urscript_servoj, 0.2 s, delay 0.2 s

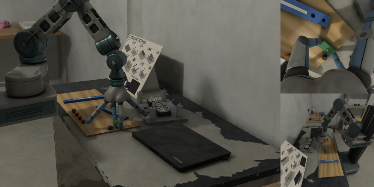R joints -59 104 40 112 0 28 58, 401 -114 30, 0 0 -100, -23 -97 0, 51, tips 0 -35 158, 124 0 138, 0 35 159, -124 0 138. Torso joints 579. Base. Camera -310 -1392 641, 51 80 -32, 84 -54 1
servoj([-1.0322, 1.8150, 0.7009, 1.9507, 0.0040, 0.4917, 1.0140])
rq_move(173)
set_thumb([0.000, -0.035, 0.158])
set_index([0.124, 0.000, 0.138])
set_middle([0.000, 0.035, 0.159])
set_ring([-0.124, 0.000, 0.138])
set_torso([0.579])
set_base([0.000, 0.000, 0.0000])

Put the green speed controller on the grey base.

servoj([-1.0223, 1.7503, 0.5567, 1.9362, 0.0043, 0.6522, 1.0764])
rq_move(197)
set_thumb([0.000, -0.029, 0.156])
set_index([0.125, 0.000, 0.138])
set_middle([0.000, 0.026, 0.156])
set_ring([-0.124, 0.000, 0.137])
set_base([0.000, 0.000, -0.0002])
